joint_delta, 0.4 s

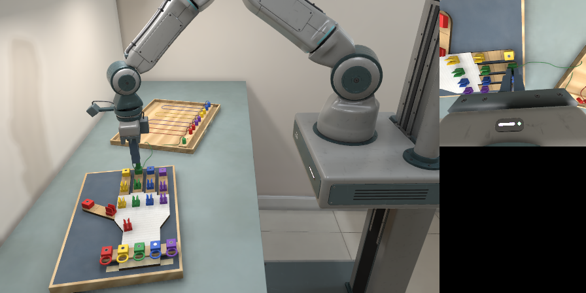R joints 16 50 28 92 -30 46 16, 623 27 80, 0 -1 -100, 15 -99 1, 5. Torso joints 572. Base. Camera 389 839 569, 1 -87 -49, -100 0 -1

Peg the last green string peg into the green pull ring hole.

R563438505564525489480508 B500500500
